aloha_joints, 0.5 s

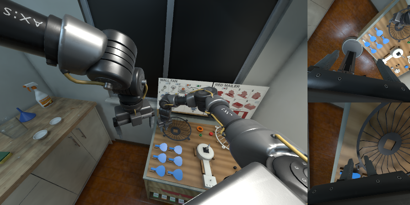R joints 78 29 -108 71 -64 -3 134, 573 -296 945, 0 0 -100, -1 -100 0, 32. L joints 139 -10 -113 106 -44 38 -148, 382 -61 1303, 0 0 -100, 0 -100 0, 110. Torso joints 929. Base. Head -22 39. Camera 130 -32 1636, 72 -29 -63, -37 -93 0
[2.430, -0.170, -1.972, 1.857, -0.770, 0.657, -2.585, 1.00, 1.358, 0.515, -1.880, 1.244, -1.124, -0.048, 2.333, 0.29, 0.929, 0.000, 0.000, 0.000, -0.381, 0.680]

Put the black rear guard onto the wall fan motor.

[2.429, -0.170, -1.972, 1.859, -0.769, 0.655, -2.583, 1.00, 1.305, 0.487, -1.892, 1.170, -1.073, -0.050, 2.298, 0.29, 0.930, 0.000, 0.000, 0.000, -0.381, 0.680]
